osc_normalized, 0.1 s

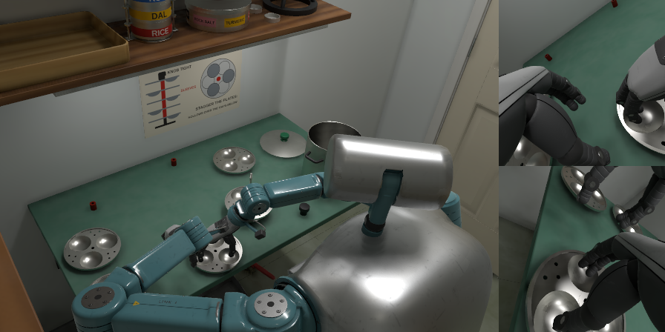R 500 66 26, 0 0 -100, 44 90 0, 72, tips 15 4 125, 22 93 126, 4 89 125. L 510 169 90, 2 -15 -99, -99 -11 0, 70, tips 15 -4 124, 21 -89 125, 4 -89 125. Base. Camera -206 562 1042, 60 -51 -62, -61 -79 6

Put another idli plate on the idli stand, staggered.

[0.001, -0.001, 0.041, 0.000, 0.000, 0.000, -0.49, 0.000, 0.000, 0.000, -0.008, -0.014, 0.001, 0.000, 0.000, 0.000, 0.000, 0.000, 0.000, 0.000, 0.000, 0.000, -0.44, 0.000, 0.000, 0.000, 0.000, 0.000, 0.000, 0.000, 0.000, 0.000, 0.000, 0.000, 0.000]
